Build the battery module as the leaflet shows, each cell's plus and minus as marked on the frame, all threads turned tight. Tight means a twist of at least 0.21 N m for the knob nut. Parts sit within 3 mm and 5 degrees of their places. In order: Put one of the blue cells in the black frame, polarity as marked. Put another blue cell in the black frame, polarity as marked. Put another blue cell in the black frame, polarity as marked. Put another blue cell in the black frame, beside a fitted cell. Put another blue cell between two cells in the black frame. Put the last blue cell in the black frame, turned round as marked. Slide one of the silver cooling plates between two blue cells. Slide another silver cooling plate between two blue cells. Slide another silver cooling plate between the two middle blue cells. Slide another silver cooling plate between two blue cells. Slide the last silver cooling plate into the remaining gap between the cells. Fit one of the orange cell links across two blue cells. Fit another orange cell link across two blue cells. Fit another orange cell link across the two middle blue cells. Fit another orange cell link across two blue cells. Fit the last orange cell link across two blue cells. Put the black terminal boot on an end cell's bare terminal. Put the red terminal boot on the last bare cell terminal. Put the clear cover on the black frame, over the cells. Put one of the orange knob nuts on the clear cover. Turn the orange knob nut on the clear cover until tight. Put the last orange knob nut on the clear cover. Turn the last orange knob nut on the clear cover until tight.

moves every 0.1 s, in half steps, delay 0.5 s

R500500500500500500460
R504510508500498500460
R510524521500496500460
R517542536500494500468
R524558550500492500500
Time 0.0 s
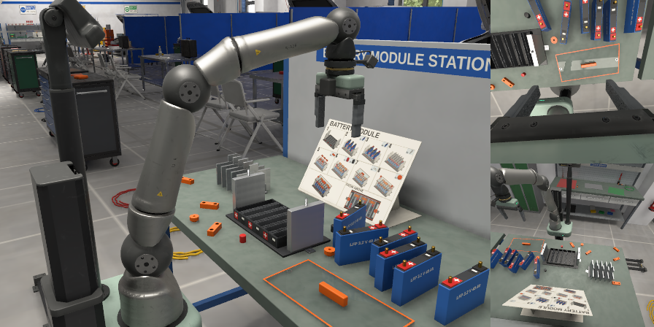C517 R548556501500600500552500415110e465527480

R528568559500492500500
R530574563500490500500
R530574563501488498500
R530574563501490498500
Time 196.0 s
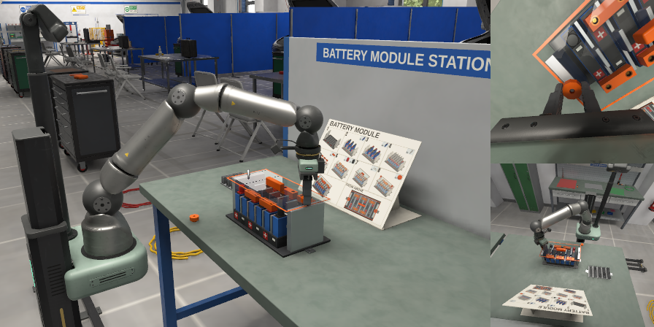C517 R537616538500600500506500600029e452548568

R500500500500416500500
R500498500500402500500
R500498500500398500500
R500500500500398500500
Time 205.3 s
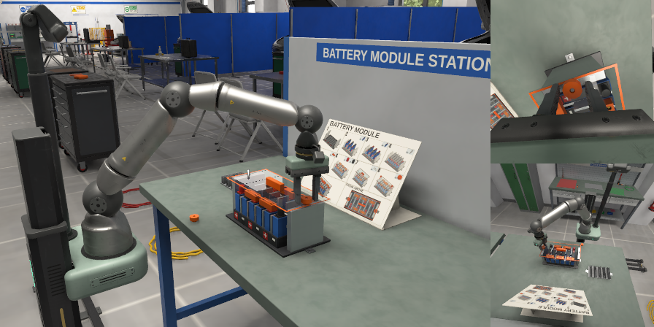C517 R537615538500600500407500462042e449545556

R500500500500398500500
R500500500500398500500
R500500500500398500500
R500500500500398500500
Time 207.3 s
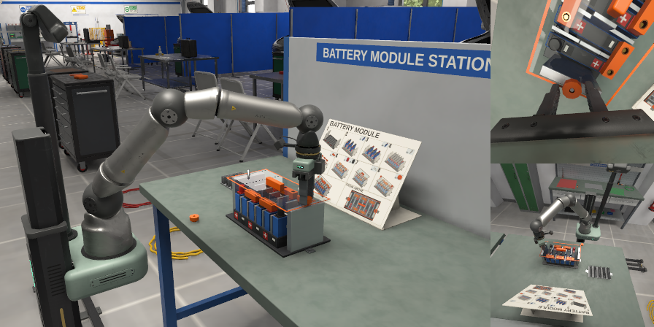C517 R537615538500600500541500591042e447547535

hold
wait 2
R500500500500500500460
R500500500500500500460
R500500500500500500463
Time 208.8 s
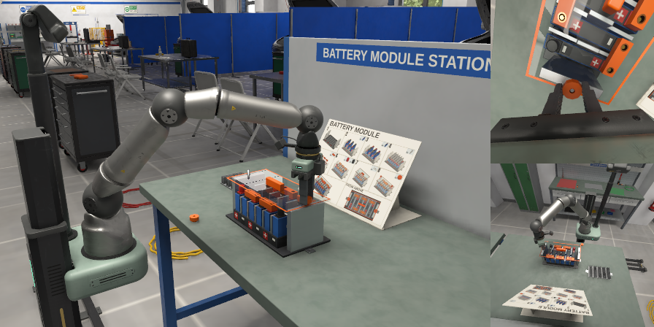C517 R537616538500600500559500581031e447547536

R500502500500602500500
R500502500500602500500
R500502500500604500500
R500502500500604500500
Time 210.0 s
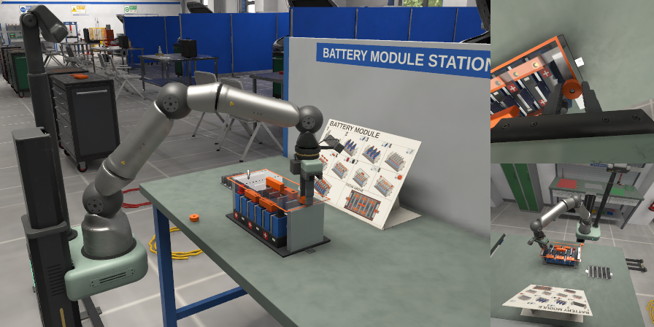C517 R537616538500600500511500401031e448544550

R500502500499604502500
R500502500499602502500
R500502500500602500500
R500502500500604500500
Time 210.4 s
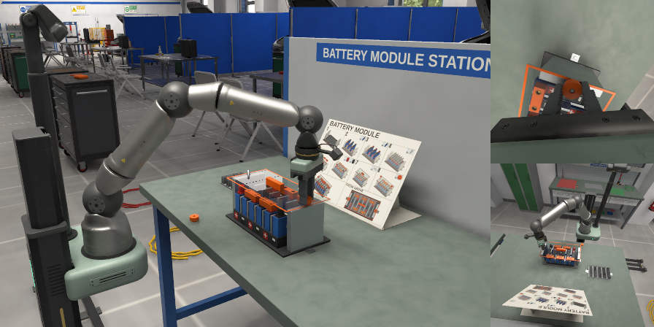C517 R537616538500600500436500423031e449544553

R500502500500604500500
R500502500500602500500
R500502500500598500500
R500502500500590500500
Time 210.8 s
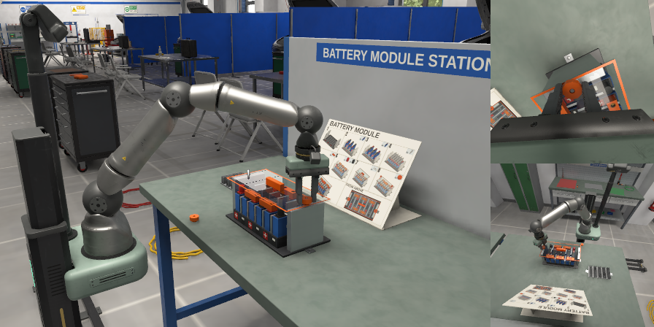C517 R537616538500600500400500492031e449545558

R500502500500578500500
R500502500500564500500
R500502500500546500500
R500502500500524500500
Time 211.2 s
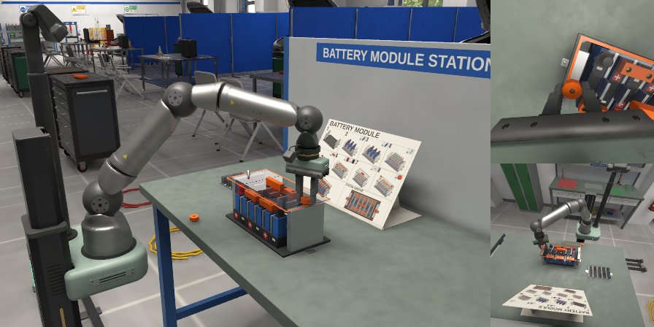C517 R537616538500600500425500566031e450546563

hold
hold
R500502500500524500500
R500502500500544500500
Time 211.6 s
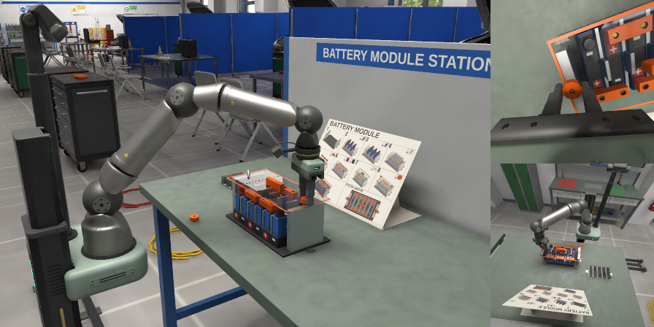C517 R537616538500600500474500597031e451547566

R500502500500532500500
hold
hold
R500500500499500502512
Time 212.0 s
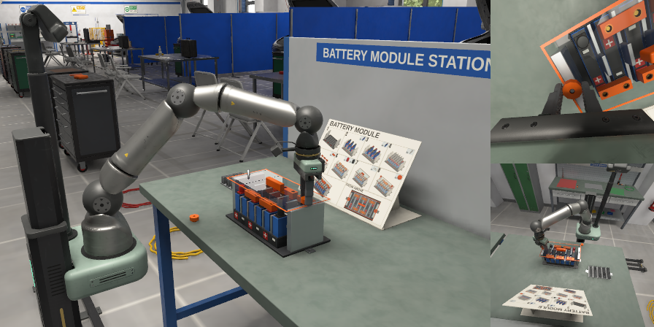C517 R537616538500600500484500599031e452547567

hold
R500500500500500500500
R500500500
R500500500500492500500
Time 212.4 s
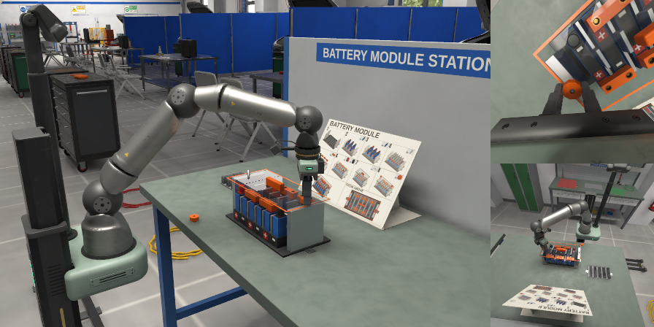C517 R537616538500600500505500600030e452548568

R500500500500456500500
R500500500500418500500
R500500500500402500500
R500500500500400500500
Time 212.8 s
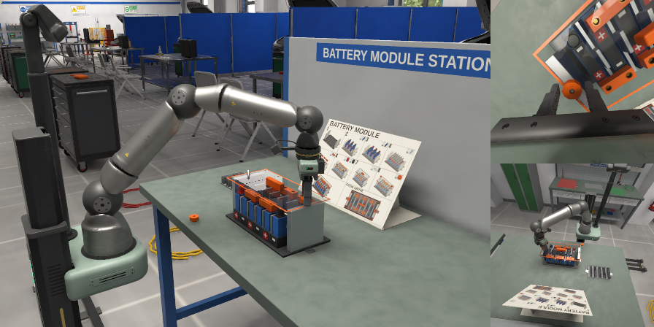C517 R537616538500600500505500600042e452548568

R501500498502398501500
R500500500502398501500
R500500500500400500500
R500498500500400500500
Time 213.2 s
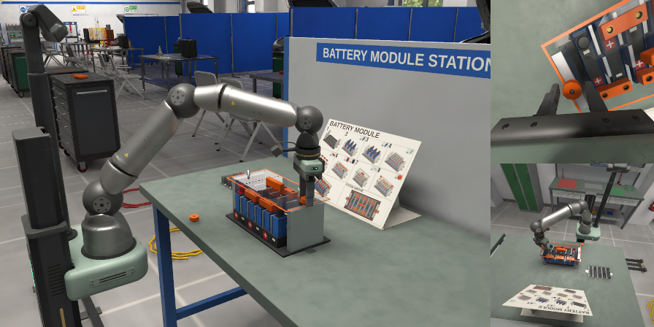C517 R537616538500600500472500596042e452547566

R500500500500398500500
R500500500500398500500
R500500500502400501500
R500500500502408501500
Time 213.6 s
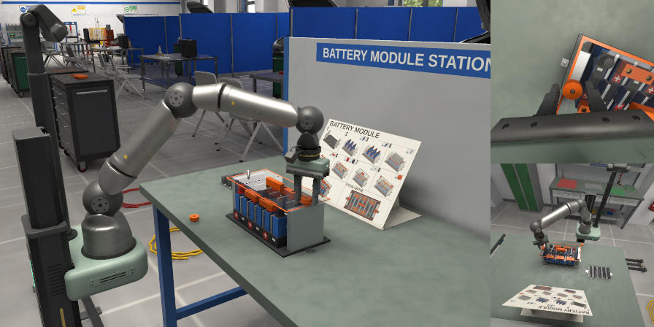C517 R537616538499600500412499548042e451546561

R500500500500442500500
hold
R500500500500498500500
hold
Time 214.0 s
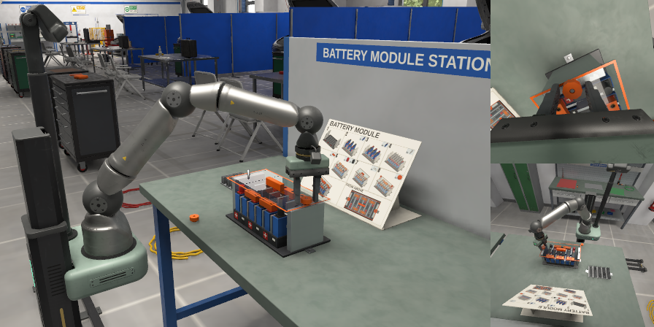C517 R537616538500600499404500471042e449545557

R500500500500500500460
R500500500500500500460
R500500500500500500467
hold
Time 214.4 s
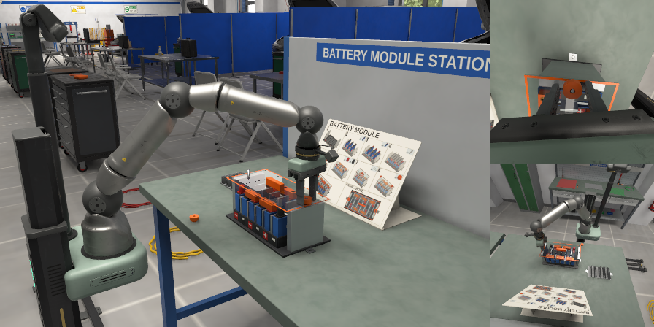C517 R537616538500600500426500433042e449545555

R500500500500504500500
R500500500500524500500
R500500500500540500500
R500500500500528500500
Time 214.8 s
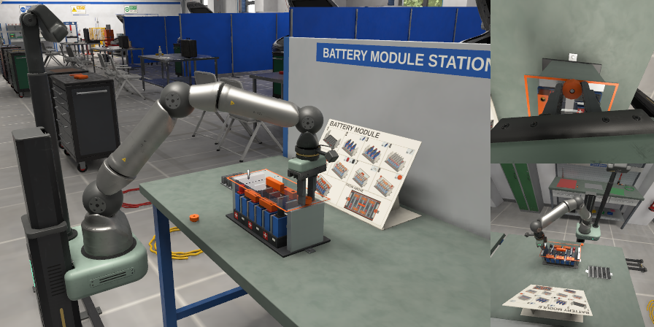C517 R537616538499600500426500433029e449545555

R500500500500514500500
hold
hold
R500500500500504500518
hold
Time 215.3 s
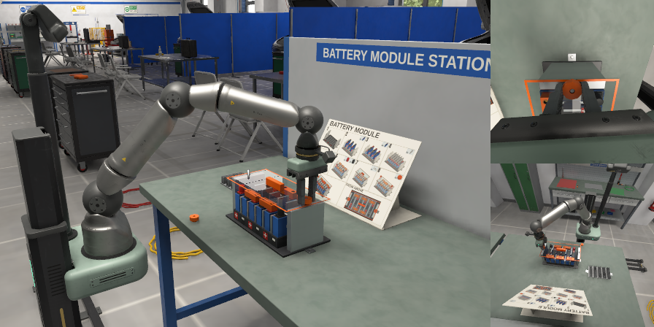C517 R537616538500600500417500444029e449545556

hold
hold
R500490500
R500470500
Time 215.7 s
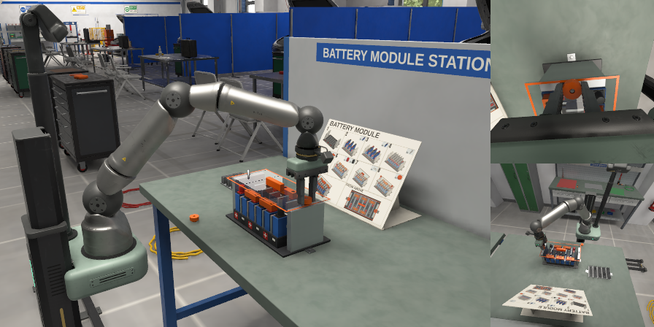C517 R537616538500600500415500448029e449545556

R491456506
R476456515
R452468528
R427488540
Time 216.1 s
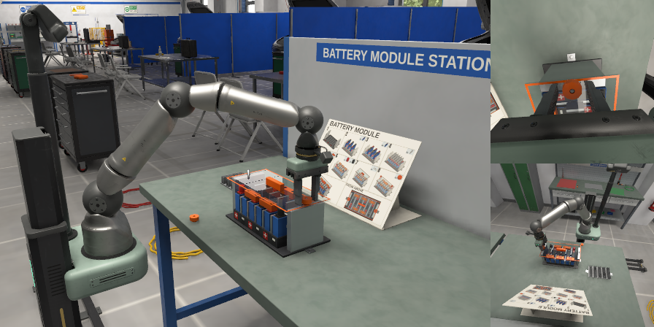C517 R537616538500600500414500449047e449545556

R411500551
R407508553
R409514552
R409516552
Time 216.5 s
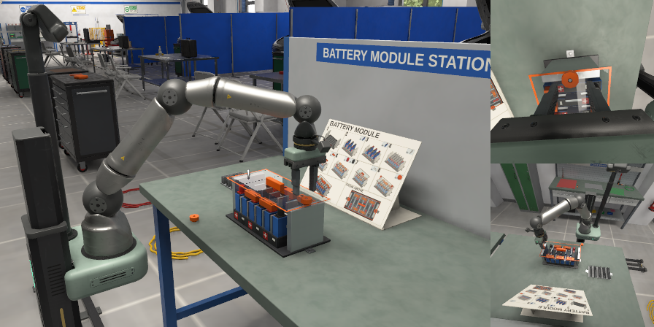C517 R534608540500600500414500449047e446542557

R409516552
R409518552500498500500
R408518551
R408518551
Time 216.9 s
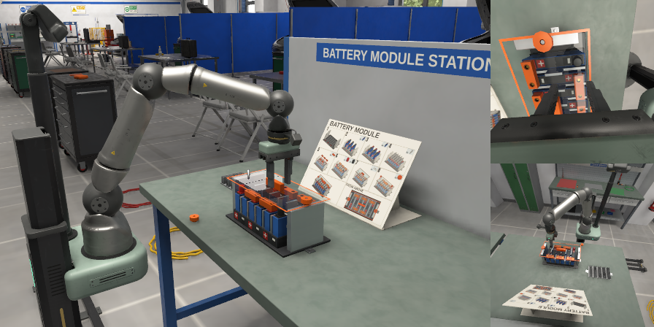C517 R516607550500600500414500449047e428531560

R409518552
R411520554
R411526551
R414536549
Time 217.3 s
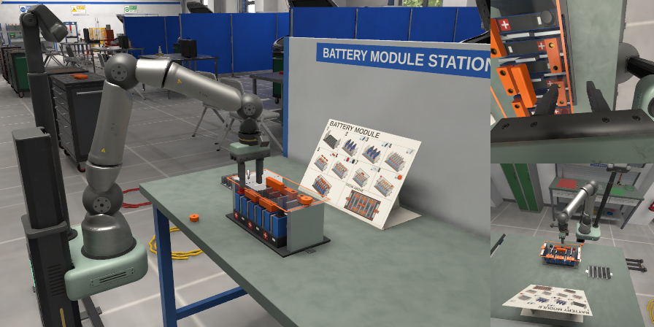C517 R496611562500600500414500449047e409525560

R420548547
R428560543
R442572533
R461578522502498501500
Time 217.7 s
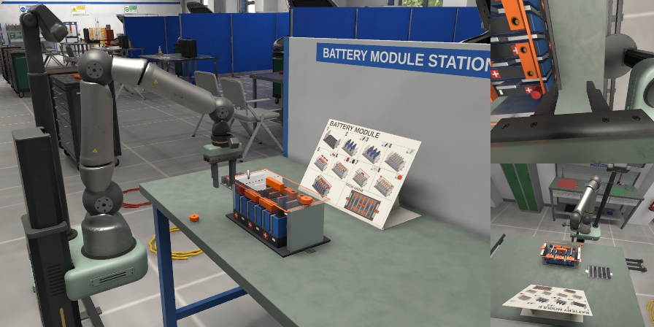C517 R475616574501600500414500449047e393523557

R477570513
R489550505
R497530501
hold
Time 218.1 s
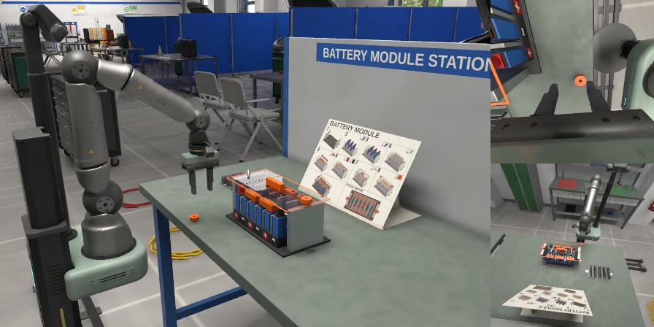C517 R457626584500600499414500449047e384522555

hold
hold
R500500500
R500510500
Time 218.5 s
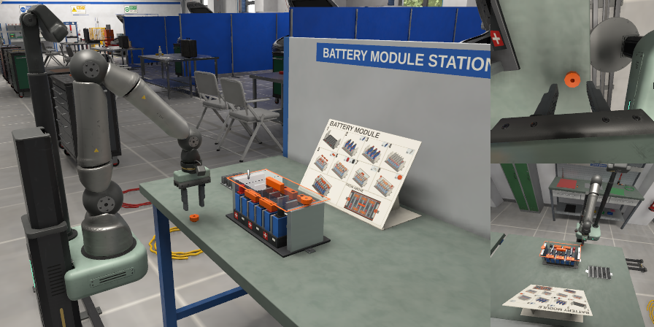C517 R451641587500600500415500448047e390522558

R500526500
R500536500
R500534500
R500524500
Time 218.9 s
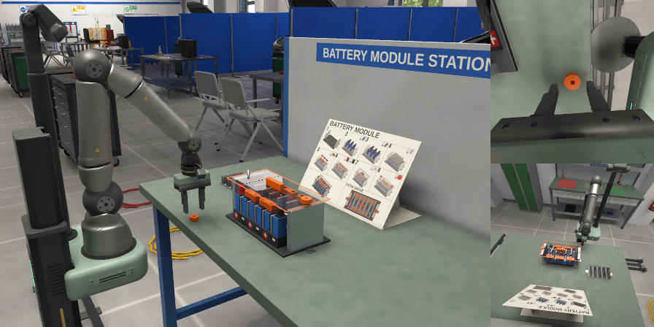C517 R451643587500600500415500448047e391522559

hold
hold
hold
R500500500500500500460
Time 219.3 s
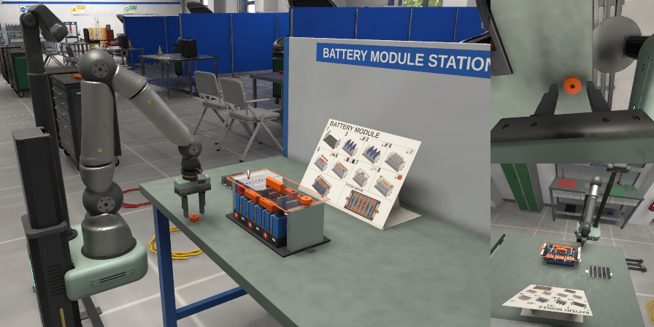C517 R451648587500600500415500448047e395523561

R500500500500500500460
R500500500500500500469
hold
R500488500
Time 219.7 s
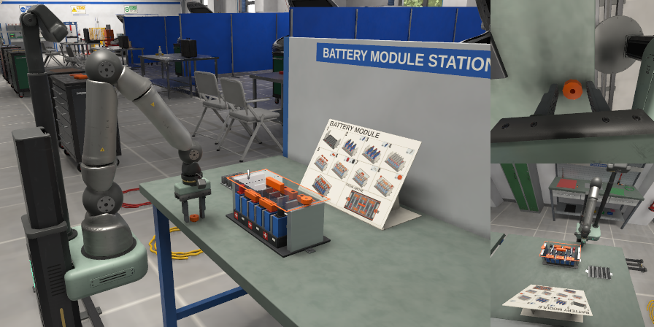C517 R451651587500600500415500448047e398523562

R500468500
R502442501500498500500
R508418503500492500500
R517404507500480500500
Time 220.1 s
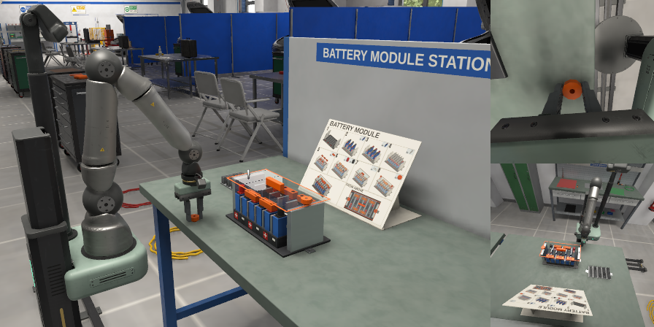C517 R451651587500600500415500448030e398523562

R529400510499468502500
R545408516499452502500
R561422524500434500500
R573440527500422500500
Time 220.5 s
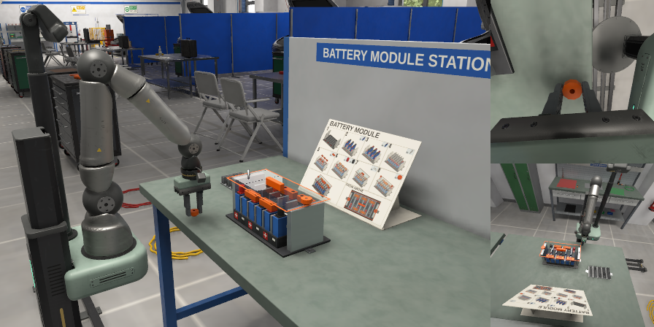C517 R451643587500600500415500447030e392522559

R579458529500416500500
R581472530500412500500
R582478529500412500500
R580480527500414500500
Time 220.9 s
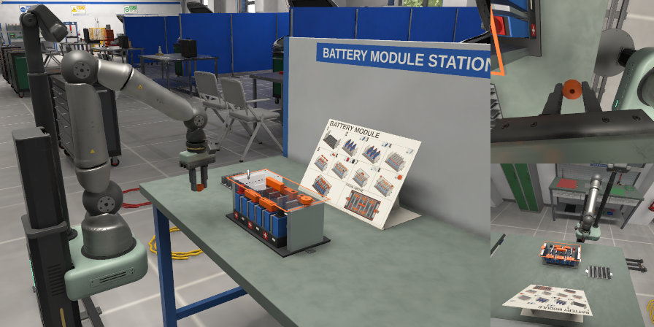C517 R458622589500600500430500428030e384522555

R576482527501416498500
R565488525501426498500
R554496520501440498500
R539506514500458500500
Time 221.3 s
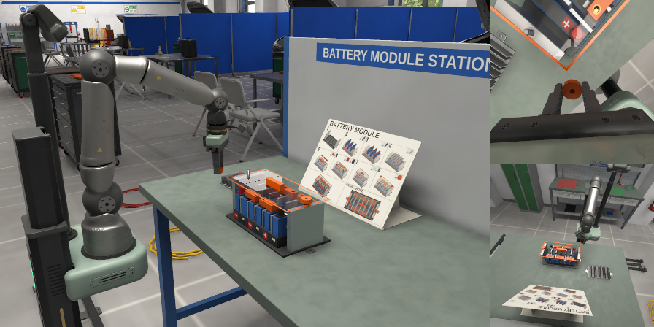C517 R475611596499600500487500401030e397523561

R520514509498476499500
R508514503499490497500
R502508501
hold
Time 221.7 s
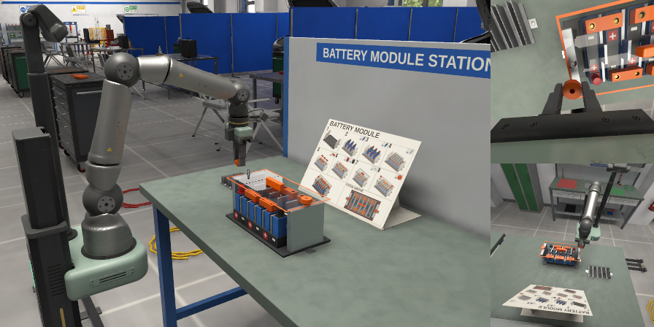C517 R491607602499600500548501412030e411526568

R500500500
hold
hold
R501504498
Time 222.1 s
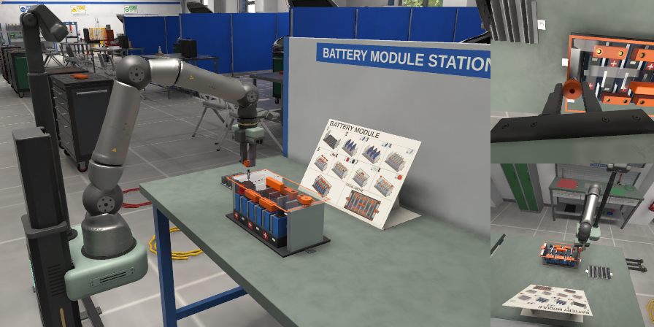C517 R497609604500600500566500425030e416528570

R501510498
R500514500
R500512500
R500512500e509502494
R500514500
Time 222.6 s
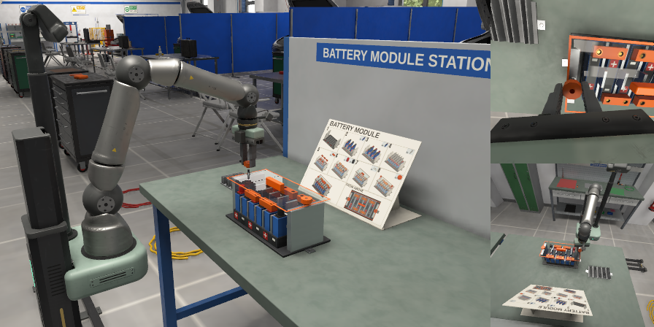C517 R497610604500600500566500425030e416528570

R500512500
R499510502
R500506500
hold
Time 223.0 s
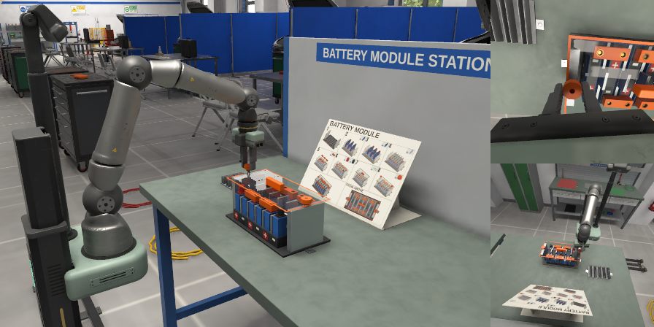C517 R497612604500600500566500425030e417528570

hold
R500504500500544500500
R500504500502590501500
R500504500502604501500
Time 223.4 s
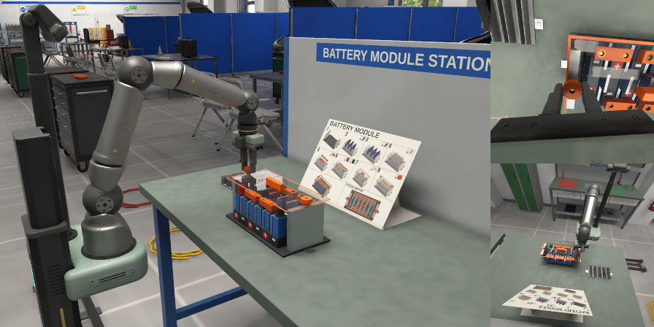C517 R497615604500600500566500425030e418528570

R500504500500604500500
R500504500500606500500
R500504500502606501500
R500504500500606500500
R500504500500606500500
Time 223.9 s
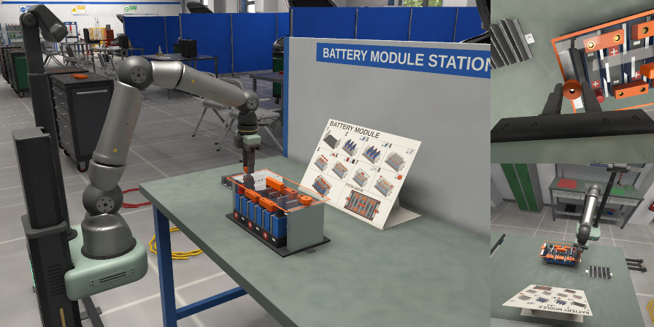C517 R497615604500600500528500404030e418528570

R500504500502604501500
R500504500500604500500
R500504500500606500500
R500504500500606500500
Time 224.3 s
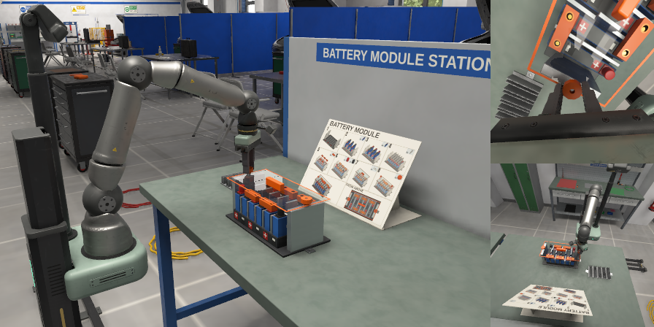C517 R497615604500600500450500413030e417528572

R500504500500606500500
R500504500500606500500
R500504500500606500500
R500504500500598500500
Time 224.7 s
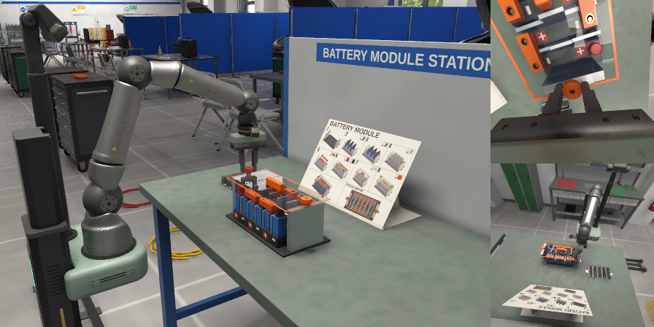C517 R497615604500600500403500476030e416528574

R500504500500560500500
R500504500500522500500
hold
hold
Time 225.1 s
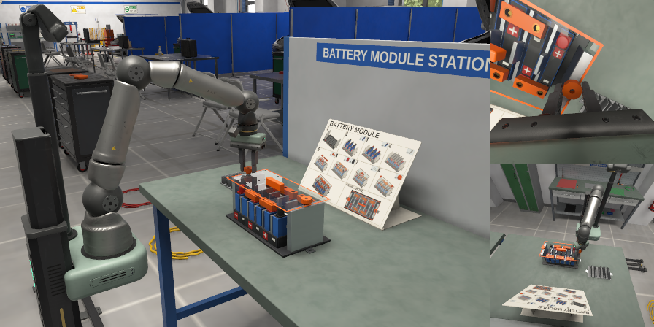C517 R497615604500600500416500554030e415528576

R500504500500500500511
hold
hold
hold
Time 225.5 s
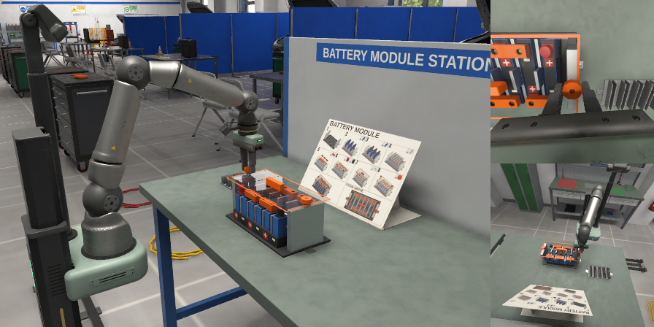C517 R497615604500600500441500581030e415528577

R500498500500492500500
R502498501500454500500
R502496501500414500500
R500498500500398500500
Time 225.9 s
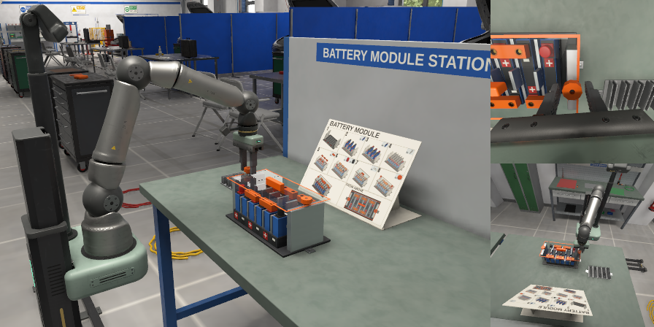C517 R497615604500600500441500581041e415529577

R498500499500394500500
R500500500500394500500
R500500500500394500500
R500500500500394500500
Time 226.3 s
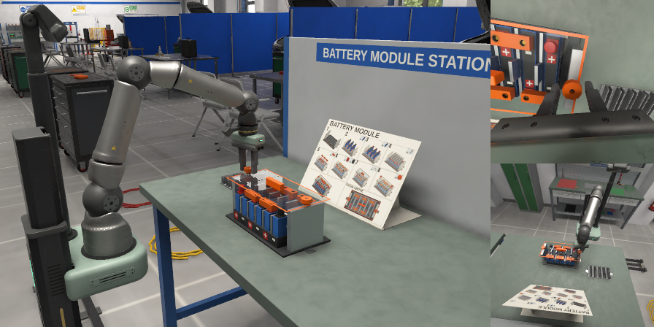C517 R497615604500600500423500564041e415529577

R500500500500394500500
R500500500500394500500
R500500500500394500500
R500500500500394500500
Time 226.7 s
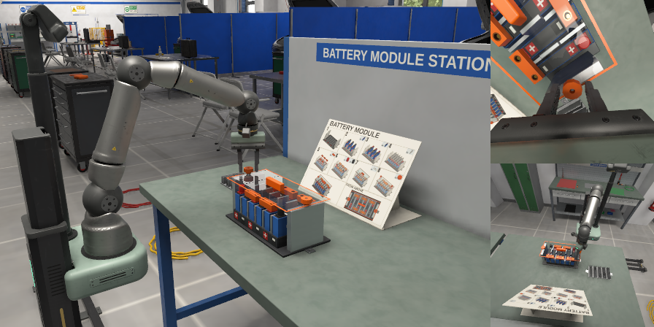C517 R497615604500600500401500487041e416528575

R500500500500394500500
R500500500500394500500
R500500500500394500500
R500500500500394500500
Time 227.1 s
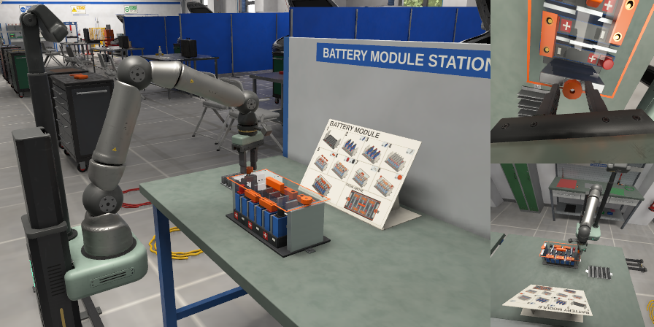C517 R497615604500600500442500419041e417528573

R500500500500394500500
R500500500500394500500
R500500500500396500500
R500500500500394500500
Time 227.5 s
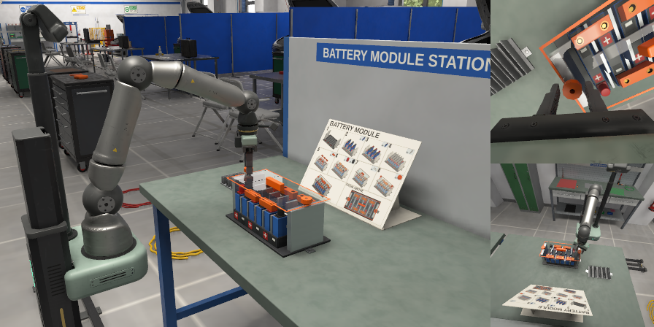C517 R497615604500600500520500402041e417528571

R500500500500394500500
R500500500500394500500
R500500500500394500500
R500500500500394500500
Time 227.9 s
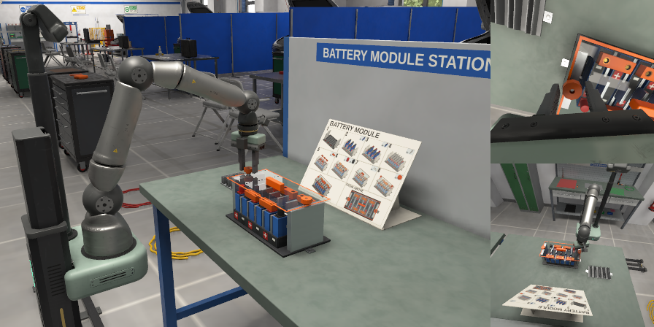C517 R497615604500600500586501448041e418528569

R500500500501394498500
R500500500501394498500
R500500500500394500500
R500500500500396500500
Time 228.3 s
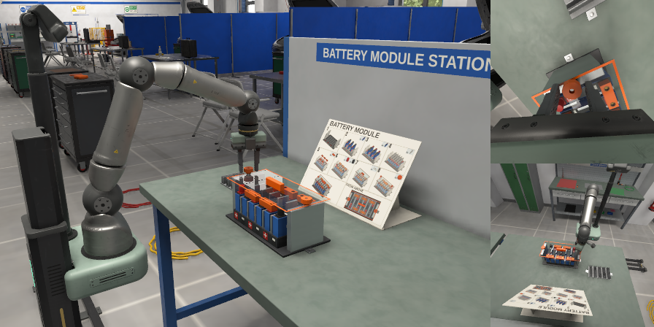C517 R497615604499600500596501528041e419528568

R500500500500402500500
R498500499500440500500
R500502500500480500500
hold
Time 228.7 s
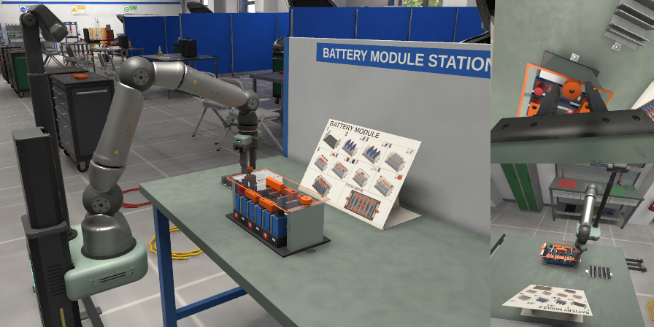C517 R497615604500600500545500589041e420528566

hold
R500500500500500500460
hold
hold
